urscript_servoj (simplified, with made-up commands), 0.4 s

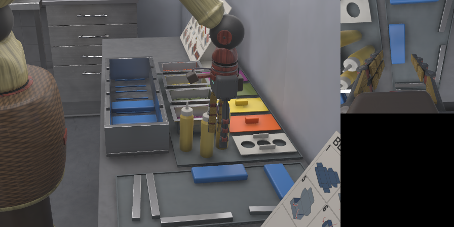R joints 19 32 23 81 1 45 -22, 644 -213 144, 0 1 -100, 4 -100 -1, 66. Torso joints 351. Base. Camera 424 -1225 749, 8 88 -47, 100 -8 1
servoj([0.3375, 0.5499, 0.3936, 1.4170, 0.0101, 0.7771, -0.3859])
rq_move(127)
set_torso([0.351])
set_base([0.000, 0.000, 0.0000])

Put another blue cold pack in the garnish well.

servoj([0.3383, 0.6279, 0.4358, 1.3918, 0.0051, 0.6722, -0.3831])
set_base([0.000, 0.000, -0.0001])
